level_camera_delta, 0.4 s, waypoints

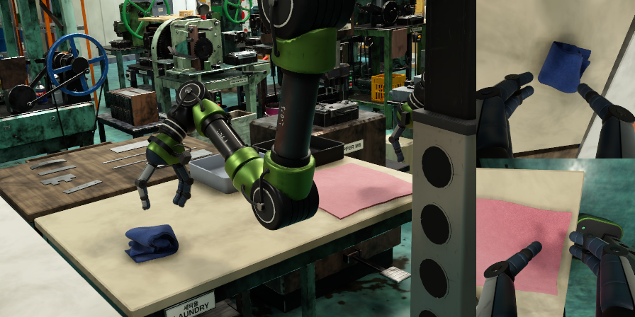R 416 491 1488, -4 100 3, 67 5 -74, 41, tips 0 -30 145, 12 28 146, -12 28 147. L -201 476 1257, -14 98 -10, -80 -17 -58, 65, tips 0 42 146, 12 -41 147, -12 -41 147. Base. Camera 581, -2 29 96, 100 7 0

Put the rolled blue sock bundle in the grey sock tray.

R500500500500500500501t500499500i500500500m500501500 L485510491505508492535t500521500i500480500m500479500 B500500500
